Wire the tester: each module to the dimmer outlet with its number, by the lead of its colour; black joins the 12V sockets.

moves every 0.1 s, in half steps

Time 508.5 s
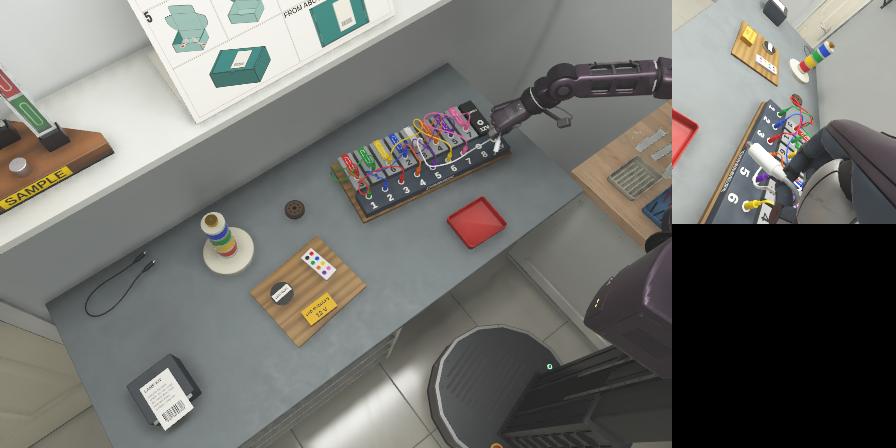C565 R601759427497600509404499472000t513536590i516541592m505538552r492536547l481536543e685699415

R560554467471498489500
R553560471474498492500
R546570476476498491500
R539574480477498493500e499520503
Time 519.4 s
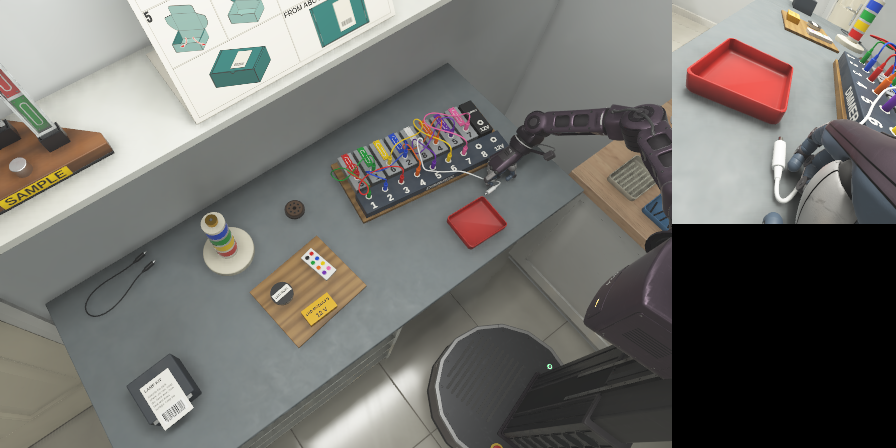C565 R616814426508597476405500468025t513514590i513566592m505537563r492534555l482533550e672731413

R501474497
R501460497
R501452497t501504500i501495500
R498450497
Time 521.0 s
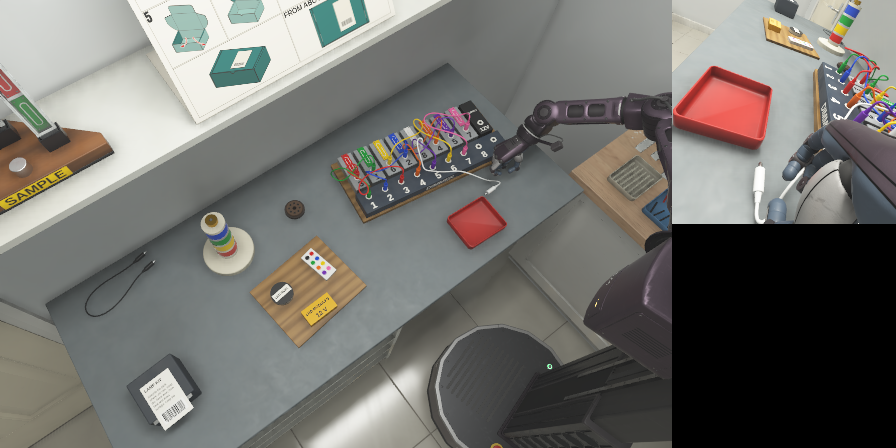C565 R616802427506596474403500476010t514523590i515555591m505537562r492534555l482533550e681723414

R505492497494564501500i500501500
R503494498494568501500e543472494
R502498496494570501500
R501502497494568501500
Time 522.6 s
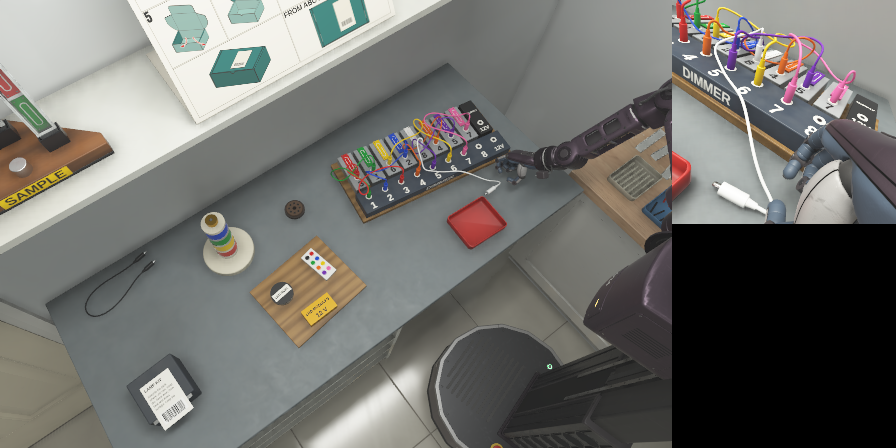C565 R616805426470593478441500581012t514523591i514556592m505537563r492534555l482533550e682711416

hold
R489512485
R479526475e482528501
R470542469e470542501
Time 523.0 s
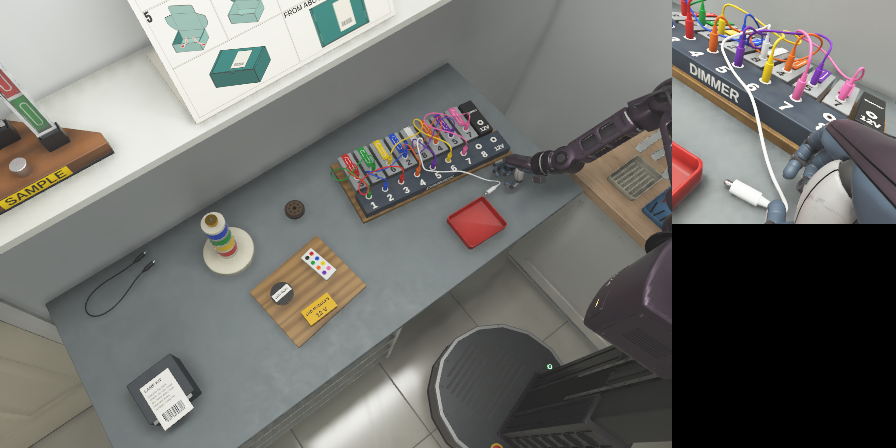C565 R614808423470593478441500580012t514523591i514556592m505537563r492534555l482533550e680712416

R471548471
R481542479
R491532489
hold
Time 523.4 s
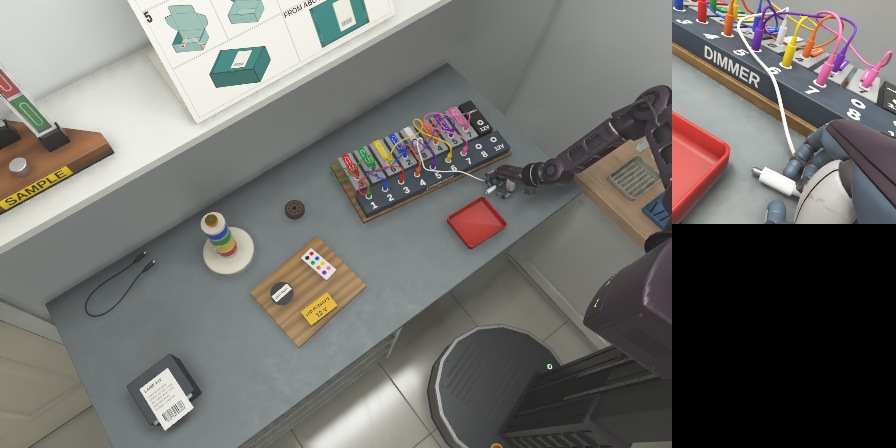C565 R611815420470593478441500581012t514523591i514556592m505537563r492534555l482533550e675720416

Rt500505500i500495500
R498500501
R494500506i501495500
Ri501495500
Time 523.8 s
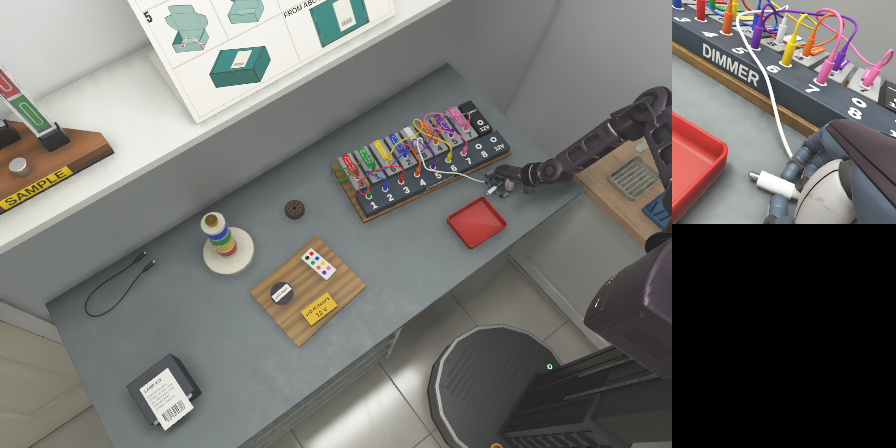C565 R610816421470593478441500581005t514527591i515551592m505537563r492534555l482533550e674720416

R497498502i500495500
R499494498t500501500i500495500
R499490498t500500499i500498499m500500499
R501486497t501504498i501495497m500500498r500500499l500500499
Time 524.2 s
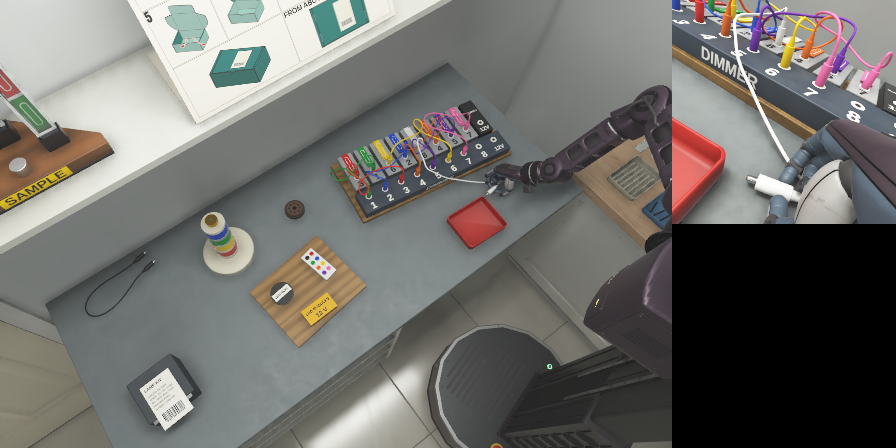C565 R610815422470593478441500581004t514527591i515548592m505537562r492534555l482533550e674720416

R499484498t501507496i501492495m500500497r500500497l500500498
R499488498t501508497m500500497
Rt501507497i501493497m500500497l501500498
Rm500500497r500500498l501501498
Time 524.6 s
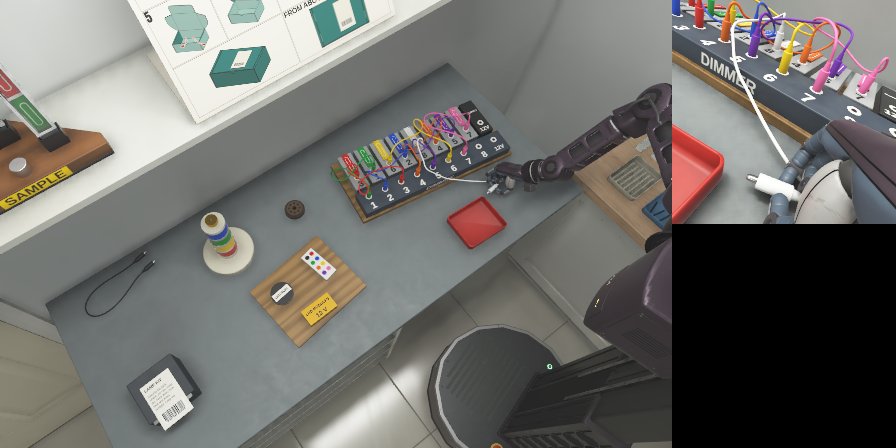C565 R610813422470593478441500581002t514528590i515547592m505537558r492534552l482533547e675718416

Rr500500498
Rm500500497r500500498l500500498
hold
Rm500500498r499500498l500500498
R499498498m500500498r499500498
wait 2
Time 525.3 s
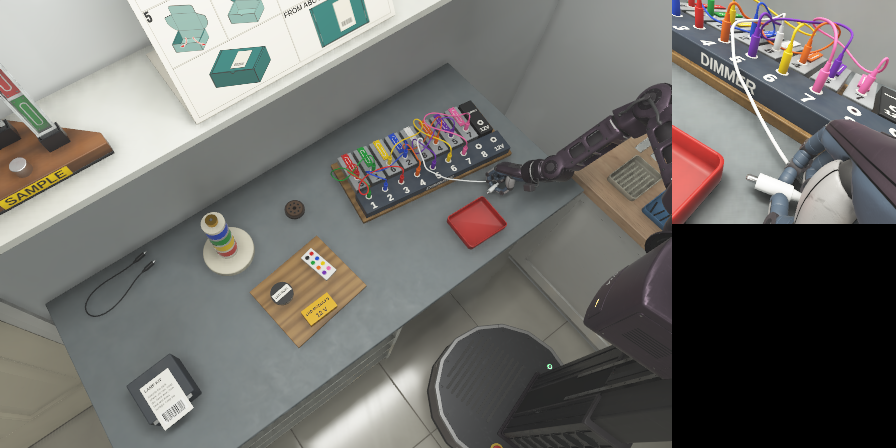C565 R610813422470593478441500581002t514528590i515547592m506537554r491534549l482534544e675718416

R499488498502500503500t502513494i503488492m500501500r500501499l500501500
R499472498504498507500t503521487i505481485
R498446501512494512500t504524483i506478481l500501499e547484493
R498426504520490514500t504524484r500501499e561478490
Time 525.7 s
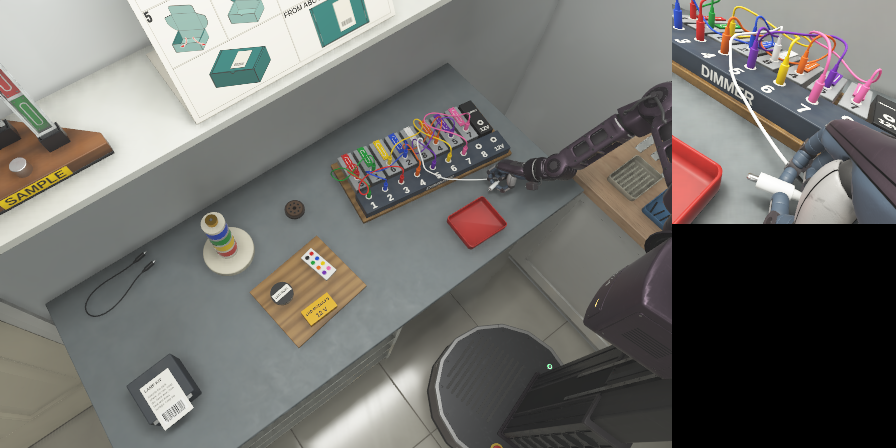C565 R610809422467592480440495580001t514529590i516546591m506538554r491535548l482535544e679717416

R494412510530486515500m500500499e570480485
R491412517538482513500e558484485
R486424524545478506500e548488486
R484438528551476500500
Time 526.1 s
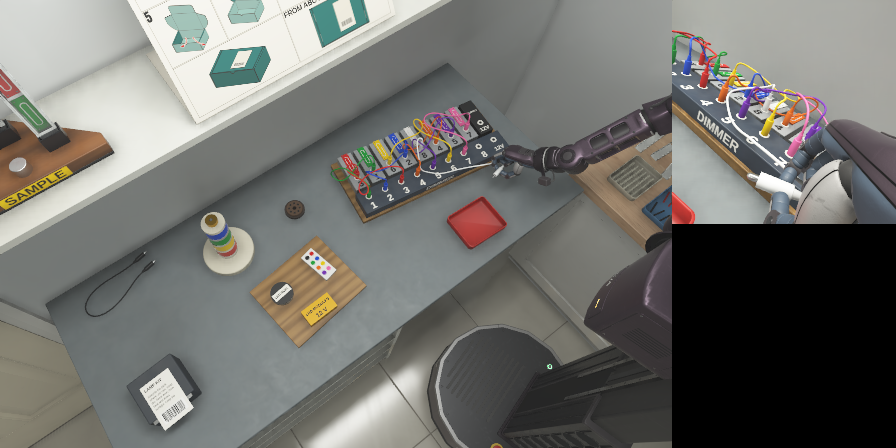C565 R609793426461592497433474569000t514529590i516546591m506538553r492536547l482535543e690713413

R481452532555474496500
R481462532558474492500e503502498
R484472532557476487500
R487478533558478485500
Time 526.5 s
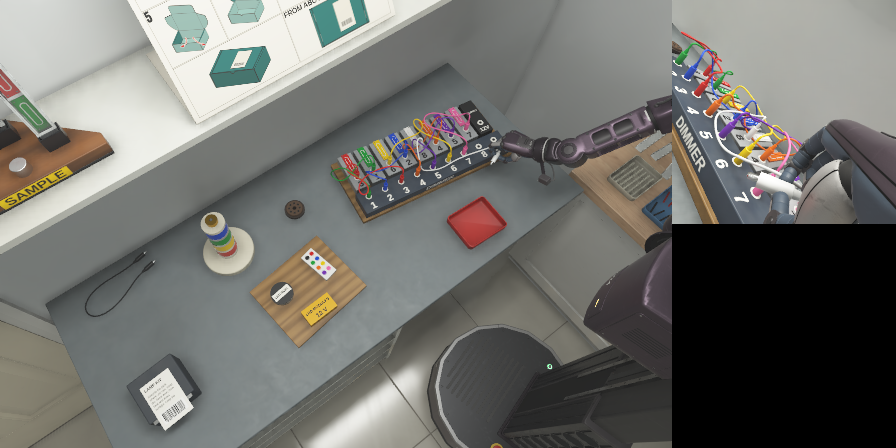C565 R606786432463591521423458547000t514529590i516546591m506538553r492536547l482535543e691713413

R487484533557480483500
R484488532555482479500e484506505
R484494532556484477500
R485500534555484475500
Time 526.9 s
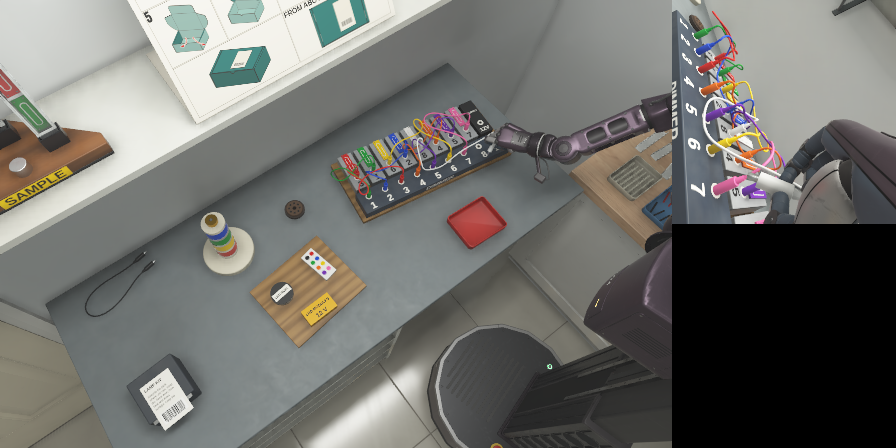C565 R604783439469582548413455520000t514529590i516546591m506538553r492536547l482535543e688713414

R488504535556484472500
R489506532555486470500e474512506
R489510529554488469500e473518504
R493518527553488467500e476522502
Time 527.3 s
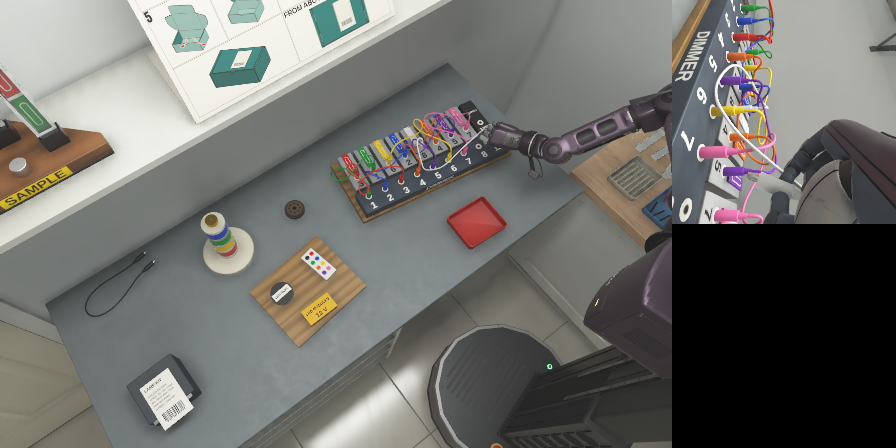C565 R602784448478562575404472495000t514529590i516546591m506538553r492536547l482535543e682715415

R493524523551486468500
R493532520546486468500
R494538513536490474500t504524483i506477482e468530500
R495538507525494483500e477534497
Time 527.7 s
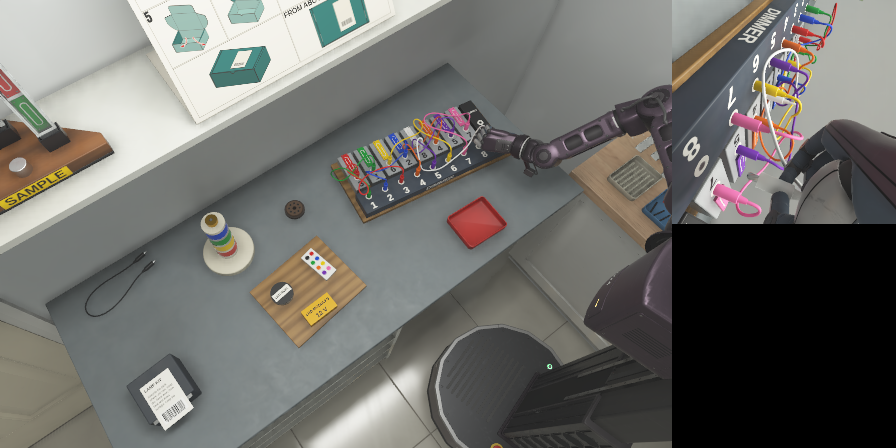C565 R600788453481542589402495482000t514529590i516547591m506538553r492536547l482535543e676720416

R498532501513496490500e488530495
R502522499e494518497
R501510497
R501504497
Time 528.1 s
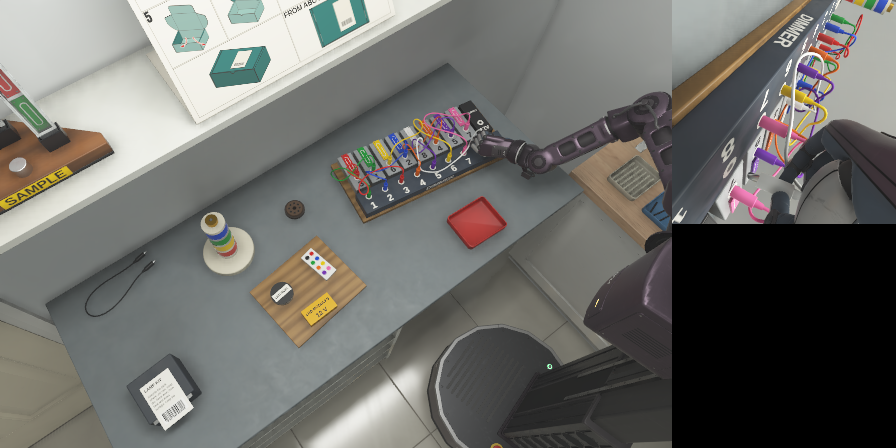C565 R600793453481537591402500480000t514529590i515547592m506538553r492536547l482535543e674724415

hold
hold
R501506497
R503512498
R502516496
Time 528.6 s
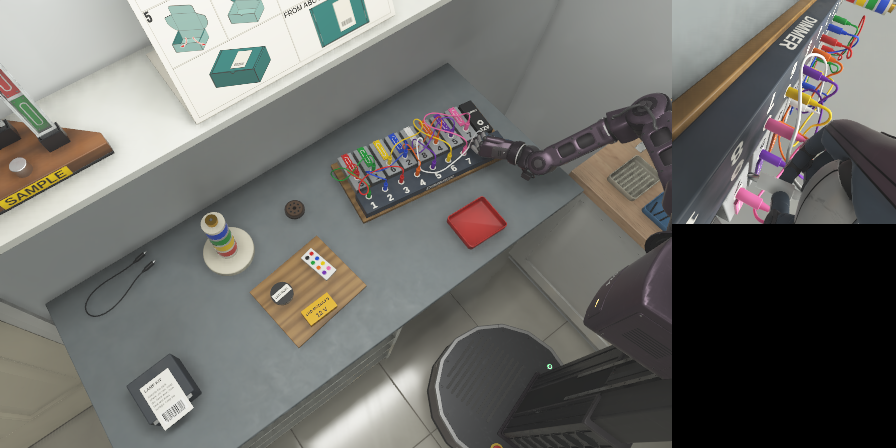C565 R601795453482538591402500480000t514529590i515547592m506538553r492536547l482535543e674725415

R501514497
R499510498
R497508499
R499506498
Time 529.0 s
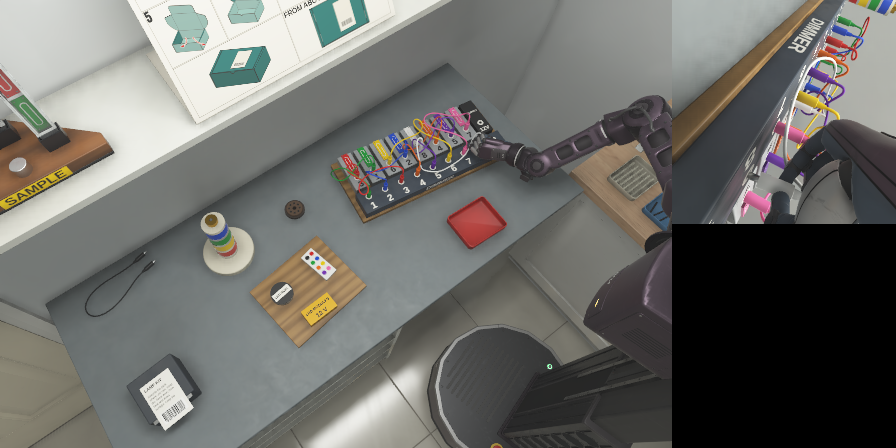C565 R601797453482538591402500480000t514530590i515547592m506538553r492536547l482535543e673726415

hold
R501504497
hold
hold
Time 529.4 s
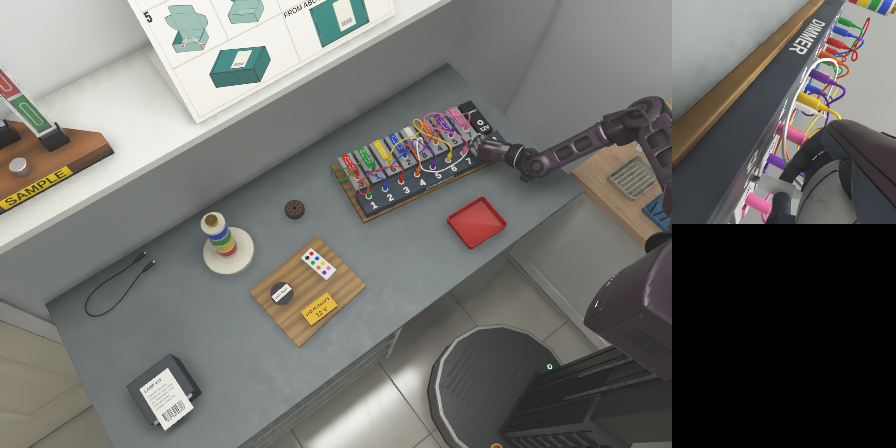C565 R601797453481537591402500480000t513530590i515547592m506538553r492536547l482535543e672727415

hold
R504506500
R508510502
R511514503
R510518501
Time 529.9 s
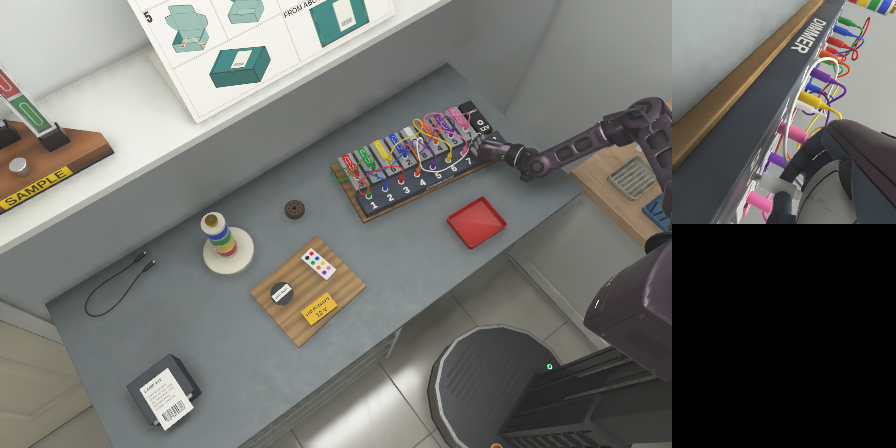C565 R601798454481537591402499480000t513530589i515547592m506538553r492536547l482535543e673727414

R510522501
R511522503t505524484i506476480
R511524503
R510522501
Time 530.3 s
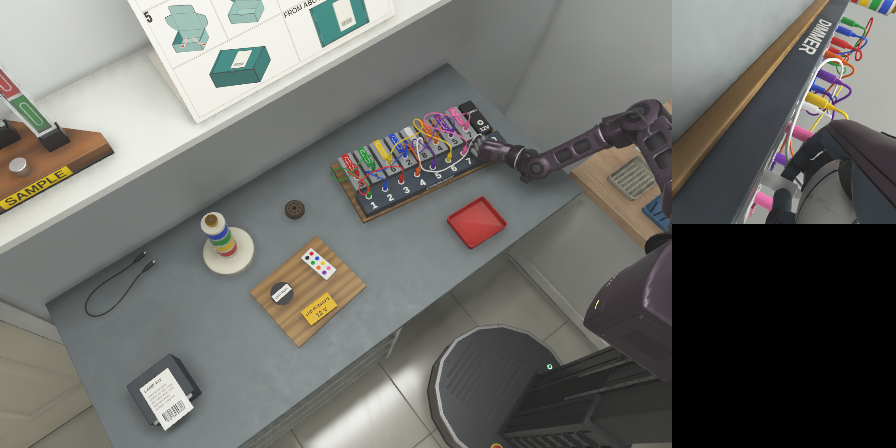C565 R602800454481537591402499480000t514532589i515549592m506538553r492536547l482535543e672728414

hold
hold
R504514500
R503506498t506521486i507474480r500501500
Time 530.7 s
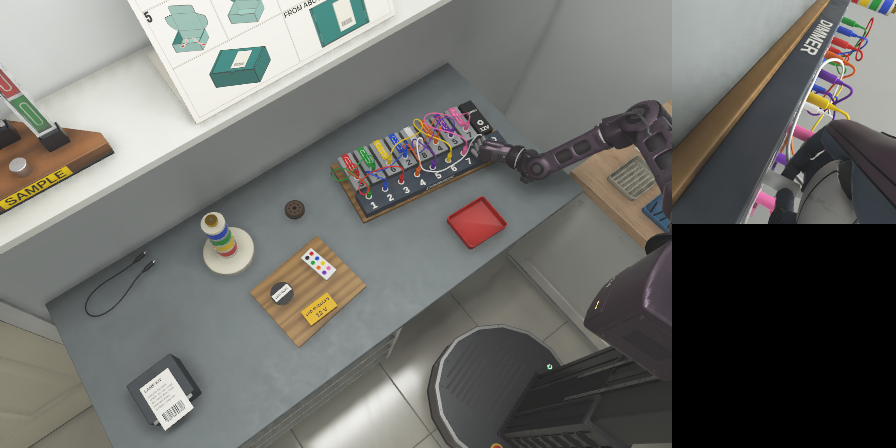C565 R602800454481537591402499480000t513533588i515550593m506538553r492536547l482535543e672729414

R502502499t505515491i505479486m500500502r500500501l500500501
R501498497t502501500i501494495m500499506r500499503l501497503
R501496497t501492502i500505499r500499505l501498506
R502494499t500490502i499507499m500500505r500499504l500499504
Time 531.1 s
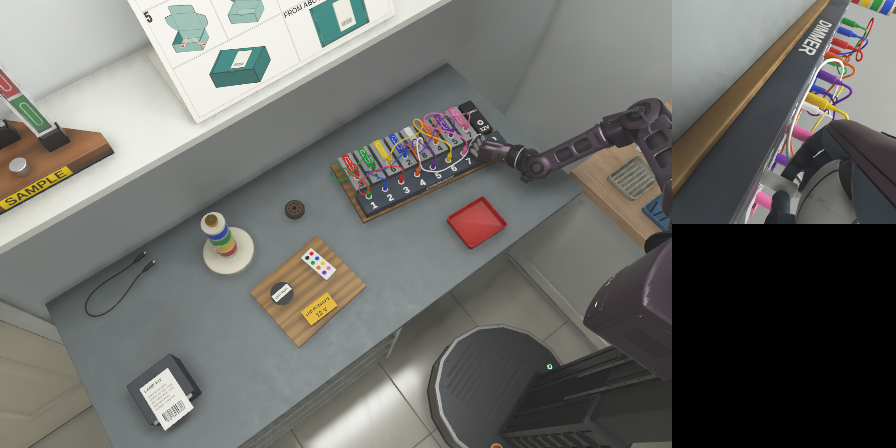C565 R602800454482538591402500480004t514528590i515552592m506537558r492535551l482533547e673728414

R501486497t500490502i499507499m500500505l500500502
R498478497t500495500i499505499r500500502l500500502
R495472496t501499500i500502500
R496470498t500501499i500499500r500500502
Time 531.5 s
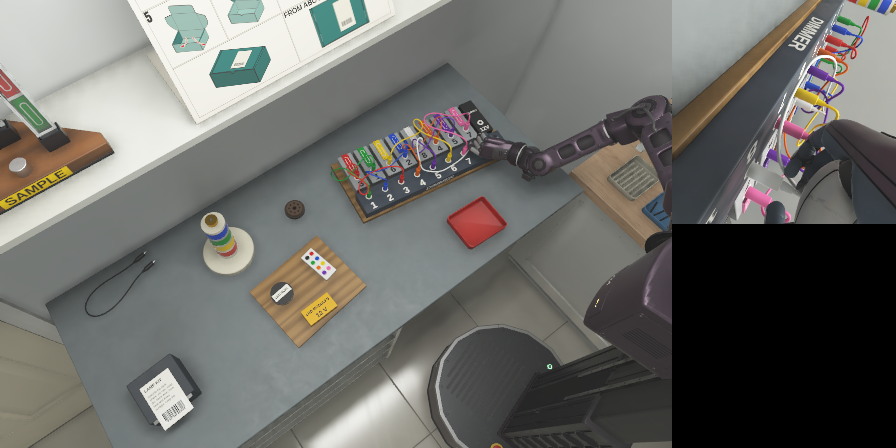C565 R602796454482538591402500480013t514522591i514558591m506536562r492535554l482533550e674726415

R499478498t500501500
hold
Rr500499501
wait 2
R502488483
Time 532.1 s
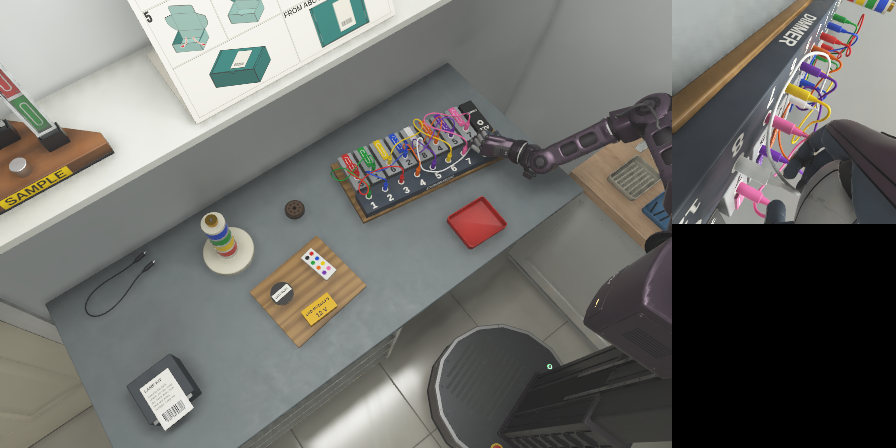C565 R602794454482538591402500480012t514522591i514557591m506536563r492534555l482533550e675724415

R505474469
R507454461
R507440461
R505430474
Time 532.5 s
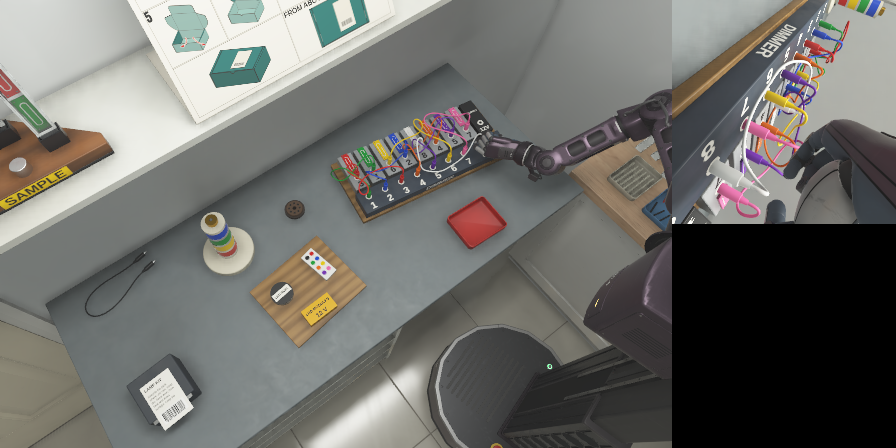C565 R603787448482538591402500480012t514522591i514557591m506536563r492534555l482533550e680721415

R502426487
R498422497
R497428499e530464496
R498450497e515474498
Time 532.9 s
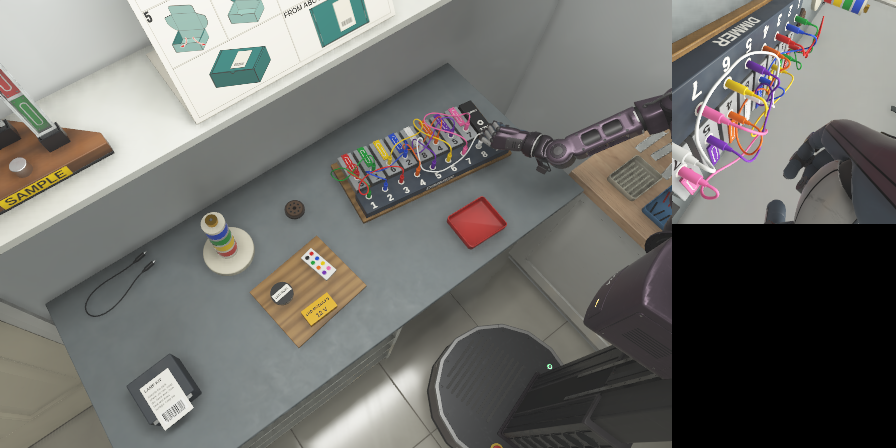C565 R603775447482538591402500480012t514522591i514557591m506536563r492534555l482533550e687714414

hold
hold
hold
hold
hold
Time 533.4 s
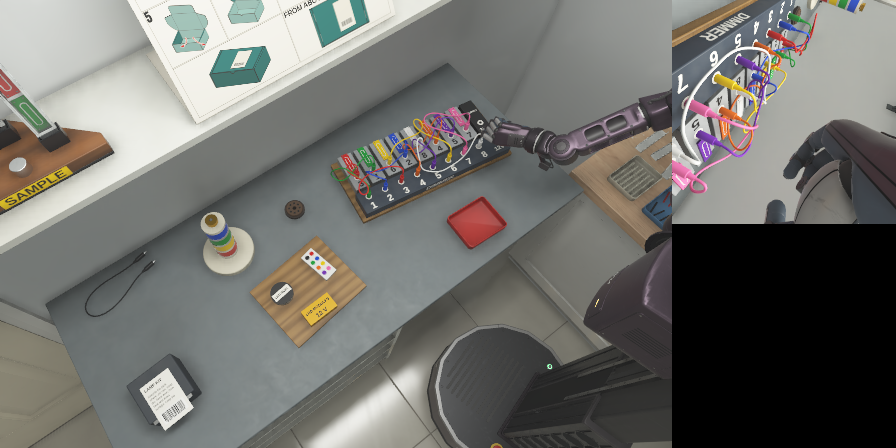C565 R603770447482538591402500480012t514522591i514557591m506536563r492534555l482533550e687712414

R488486495501494502500
R473470493500488504500
R450442485501474506500
R433420477501462509500
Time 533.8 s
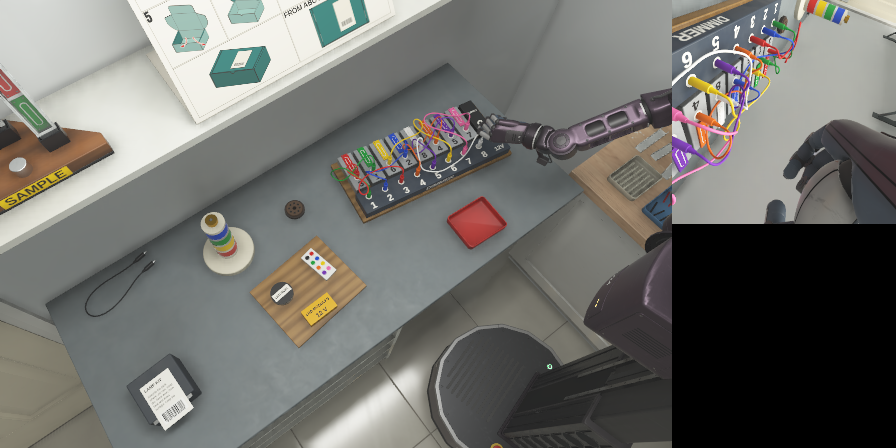C565 R597764445471537588405498470012t514522591i514557591m506536563r492534555l482533550e687711414

R424402468503454510500
R429400465505454509500
R447418469505464504500
R466442478502476503500
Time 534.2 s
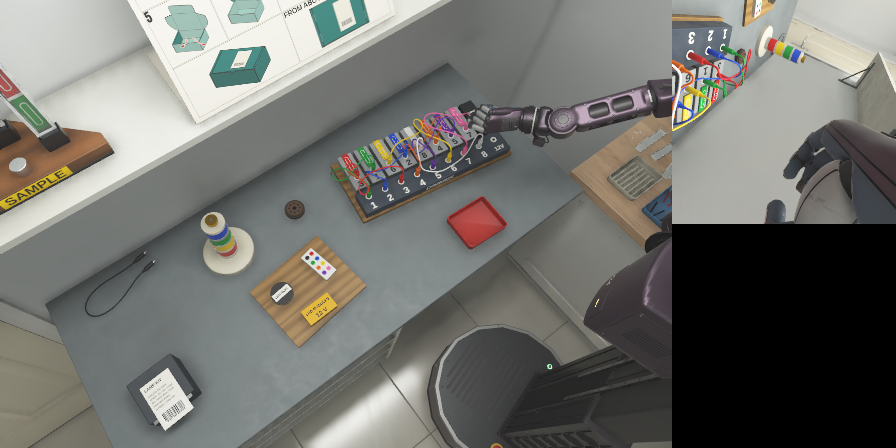C565 R584747439447533578416495446012t514522591i514557591m506536563r492534555l482533550e687706415

R483470487501486502500
hold
hold
hold
hold
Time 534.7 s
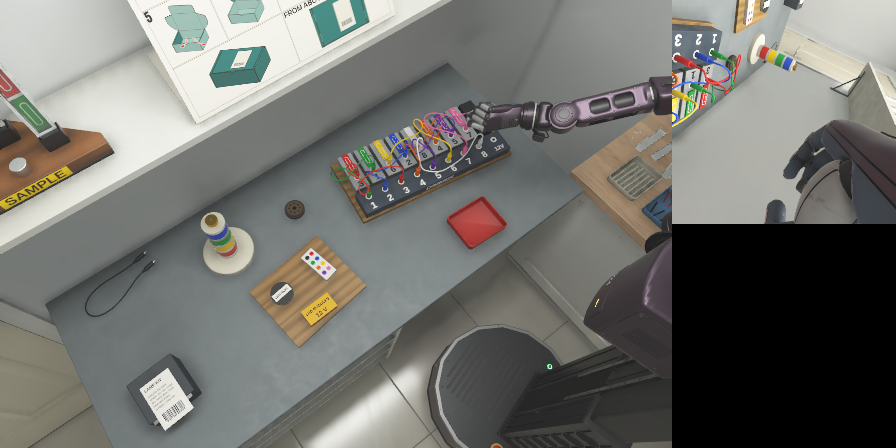C565 R583745438444532576418494442012t514522591i514557591m506536563r492534555l482533550e687705415

R500498496
R499496494499498503500
R495494491499496503500
R492494486498494504500e501498502
R492492482499492505500e497498499
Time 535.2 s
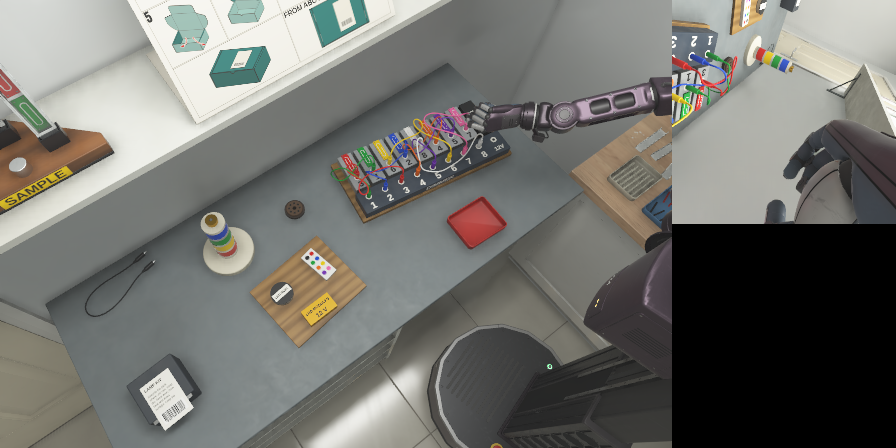C565 R582744438442532575419493441012t514522591i514557591m506536563r492534555l482533550e687705414

R491492477497488506500e502498499
R491494473496486505500e502502499
R492494470495484503500e502502499
R491496466497482502500e502500499
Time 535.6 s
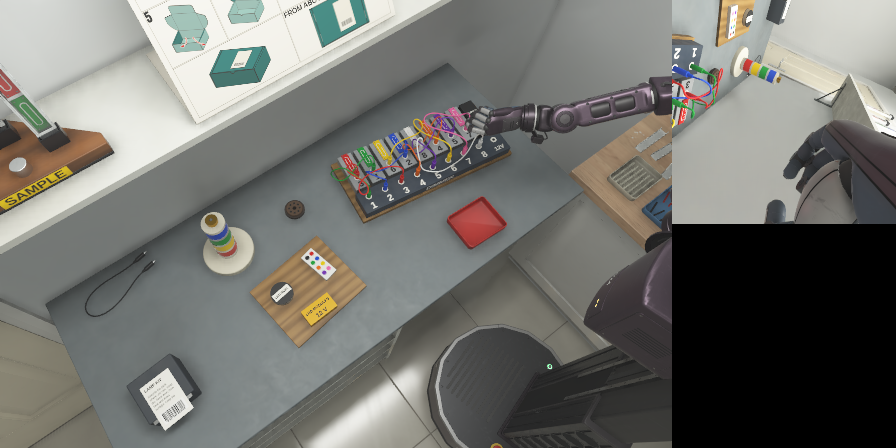C565 R580743433435532569425488434012t514522591i514557591m506536563r492534555l482533550e687705415

R493502465496480500500e502502496
R496506465495480496500e502500499
R499512466495482491500e501502497
R502516468496484489500e501500497
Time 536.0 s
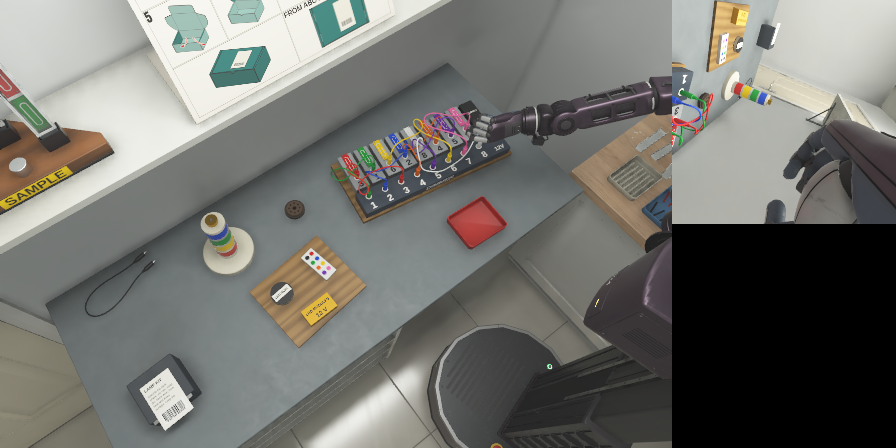C565 R579744427427535559434488426012t514522591i514557591m506536563r492534555l482533550e687705415

R504522472496486486500e500502500
R507524480497490483500
R509526488499496482500
R510524497501500481500
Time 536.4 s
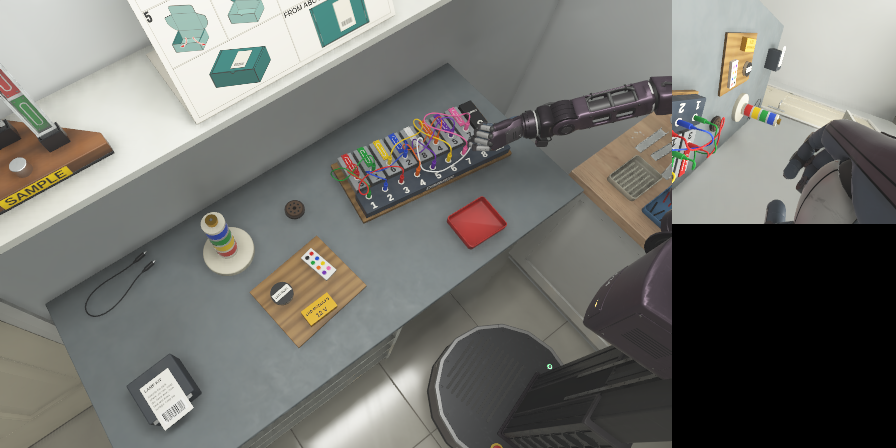C565 R581748423427542554438492422012t514522591i514557591m506536563r492534555l482533550e687705415

R511524503502504483500
R510520513504510486500e503508501
R508516518506514490500e501504502
R508510525509520492500e500502500
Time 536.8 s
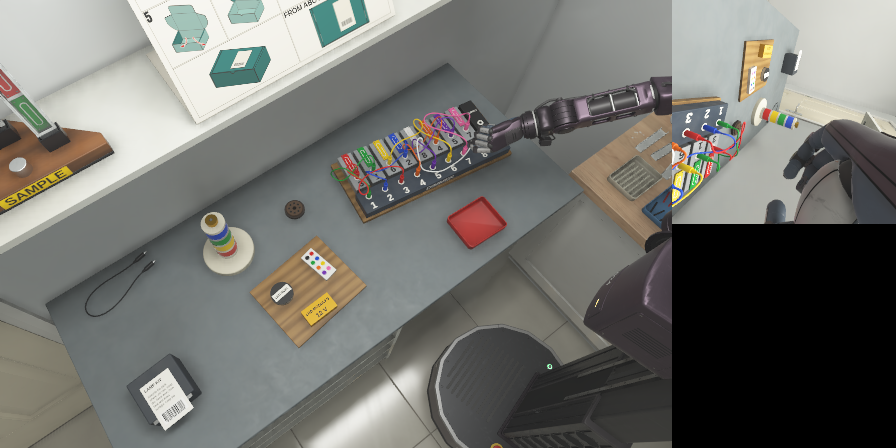C565 R583753425433549556435500424012t514522591i514557591m506536563r492534555l482533550e688705414

R506506534510524497500e500504500
R502494536508522502500e503498501
R501488530506518506500e502500499
R499482526508516509500e502500499
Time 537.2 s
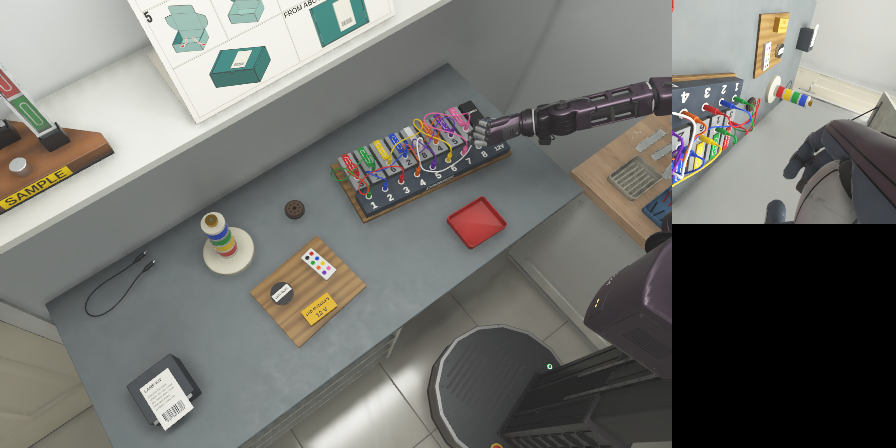C565 R584753432442546567425503433012t514522591i514557591m506536563r492534555l482533550e688705414

R496478521507516512500e500502500
R494476517505512513500e502502499
R494476513505510513500e502502499
R494476510505508513500e502502499
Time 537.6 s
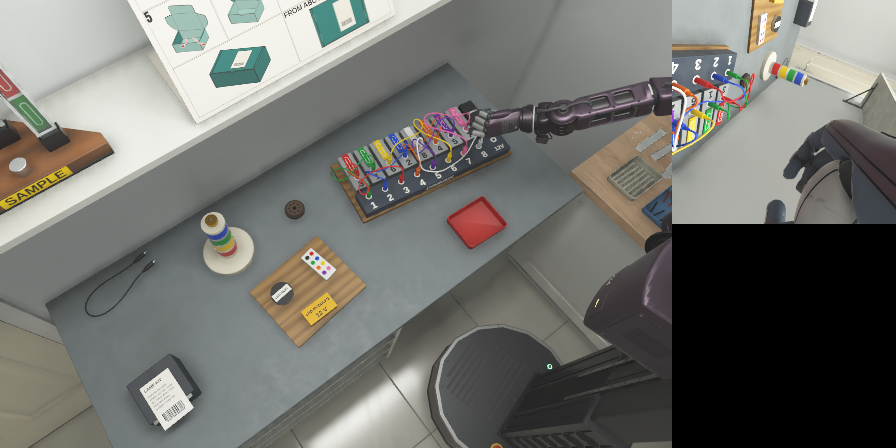C565 R584749436445539574420500440012t514522591i514557591m506536563r492534555l482533550e688705414

R495478507504506514500e500500500
R495482503503504512500
R497486502502502508500
R497492499
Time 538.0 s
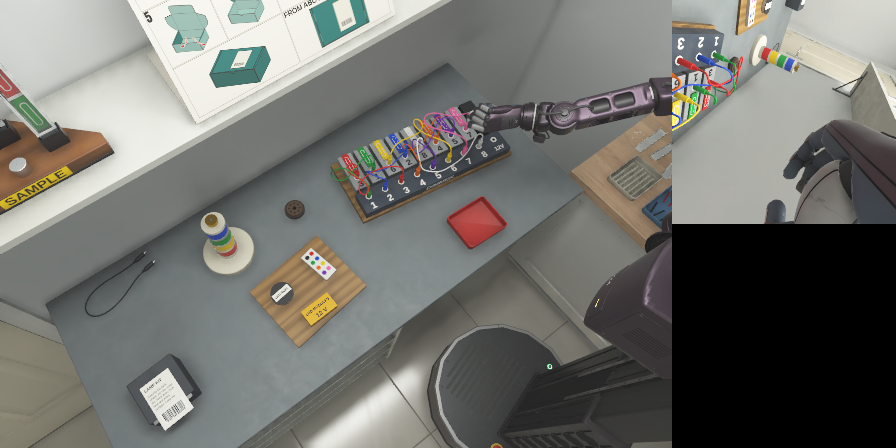C565 R583745438444533576418495443012t514522591i514557591m506536563r492534555l482533550e688706414

R499494498501500502500
hold
hold
R499496498
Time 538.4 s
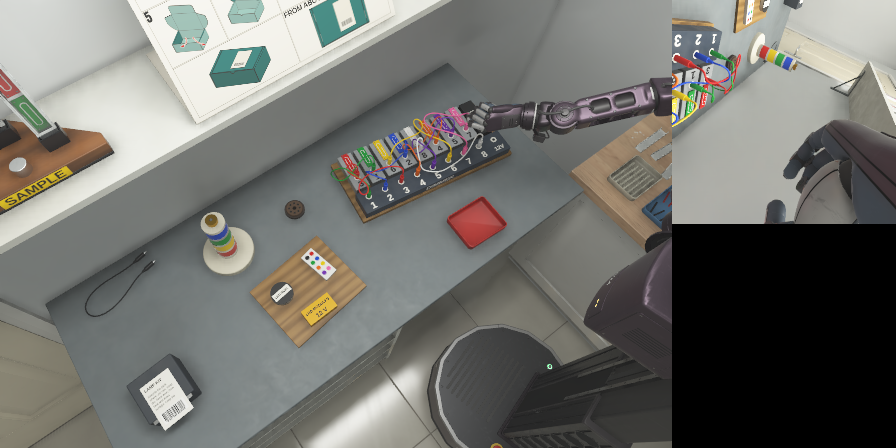C565 R583744438444532576418494443012t514522591i514557591m506536563r492534555l482533550e688706414

R500482500497504499500
R504462502495512499500
R511430507490522494500
R522404515485532490500
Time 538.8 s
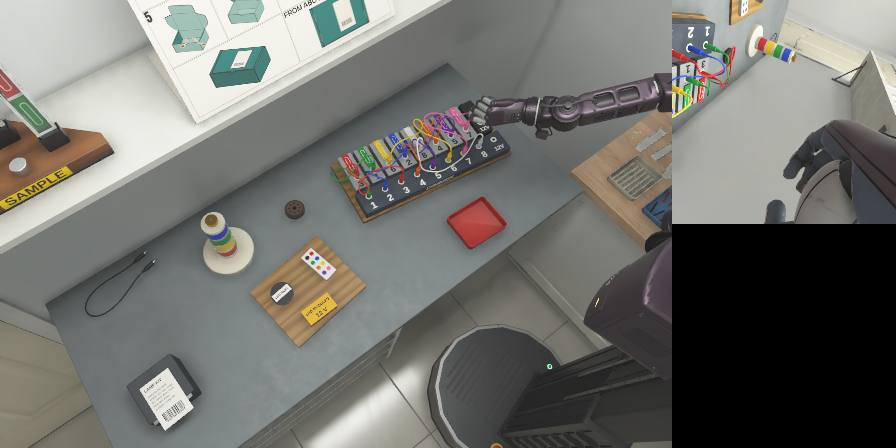C565 R584738439450536579415493448012t514522591i514557591m506536563r492534555l482533550e688701414

R539388528480542489500e524440486
R556390541474548487500e530466485
R575404553471550489500e535488484
R588420564469550490500
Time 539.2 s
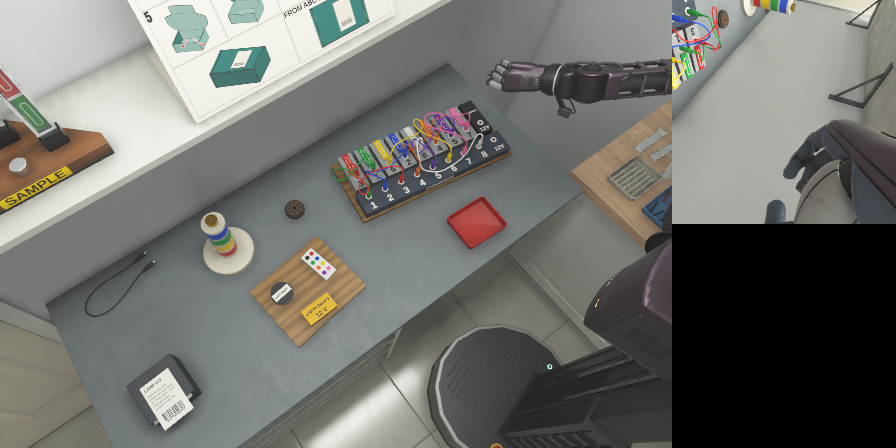C565 R595719447476551583403494476012t514522591i514557591m506536563r492534555l482533550e693693411

R595438572469550495500
R598450577468554498500
R593466573469554499500
R586478568469556502500
